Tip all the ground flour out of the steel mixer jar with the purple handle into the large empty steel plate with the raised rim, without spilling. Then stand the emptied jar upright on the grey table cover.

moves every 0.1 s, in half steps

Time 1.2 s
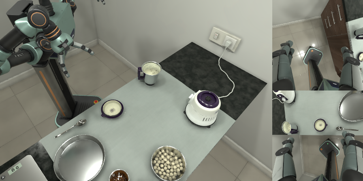C550 R436636404541591496430529435126t500425646i512574647m488574647e349624379 L437649588540591492536477410126t500575645i512426647m488426647e365631644

R498498501 L498498501
R498496501 L498496501e500496500
R498488501e502490499 L498488501e500488500
R499476498e502480499 L499476498e500478500
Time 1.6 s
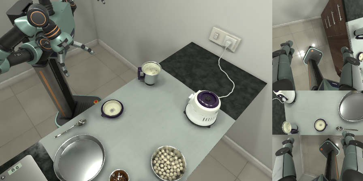C550 R436635404541591496430529434126t500425646i512574647m488574647e349623379 L437648588540591492536477410126t500575645i512426647m488426647e365630644

R499464498e502466499 L499464498e501466502
R498454501e497454502 L497454500e491448495
R498444501e489438511 L498444501e473426485
R498444501e488434514 L500444500e470424481
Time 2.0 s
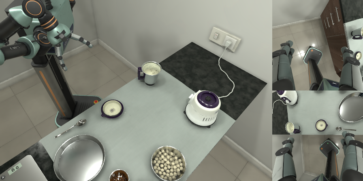C550 R436625403541591496430529435126t500425646i512574647m488574647e348613380 L437637588540591492536477410126t500575645i512426647m488426647e362619642

R497450500e495446507 L497450500e485442491
R498454501e500456500 L499454498e499456498
R500456500e502462496 L500458500e505462503
R500456500e500458500 L500456500e500456500
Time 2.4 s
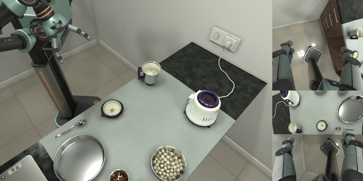C550 R436615403541591496430529435126t500425646i512574647m488574647e347602381 L437628588540591492536477410126t500575645i512426647m488426647e360608641

R500456500e498454501 L500454500e495454497
R498456501e500458500 L498456501e501458502
R497456500e502460499 L497458500e504460502
R498456501e500458500 L497456500e500458500
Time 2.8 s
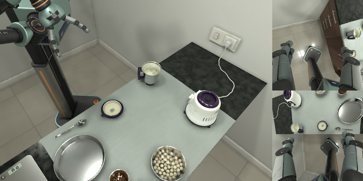C550 R436606403541591496430529435126t500425646i512574647m488574647e347593381 L437619588540591492536477410126t500575645i512426647m488426647e360599641

R500456500e498456501 L500456500e497454500
R498456501e500458500 L500456500e500458500
R498456501e502458499 L500456500e501458502
R498458501e503460498 L497458500e504462502
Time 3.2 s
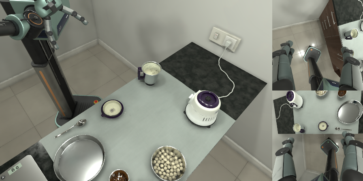C550 R436597404541591496430529435126t500425646i512574647m488574647e347584381 L437610588540591492536477410126t500575645i512426647m488426647e360589641

R500456500e502460499 L497458500e502460503
R498456501e502460499 L498456501e501460502
R497460500e505466493 L500458500e512468509
R497468500e516484482 L500468500e537494521
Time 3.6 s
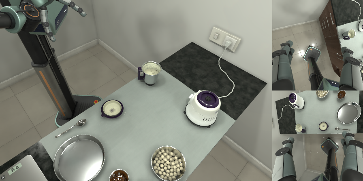C550 R436589404541591496430529435126t500425646i512574647m488574647e348576380 L437601588540591492536477410126t500575645i512426647m488426647e361582641

R500480500e513494484 L500482500e532504518
Le509500505
hold
hold
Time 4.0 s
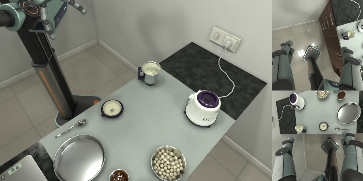C550 R437587404541591496430529434126t500425646i512574647m488574647e350575379 L438600588540591492536477410126t500575645i512426647m488426647e365582644

hold
hold
R506502501502496499500
R518506501500492497500
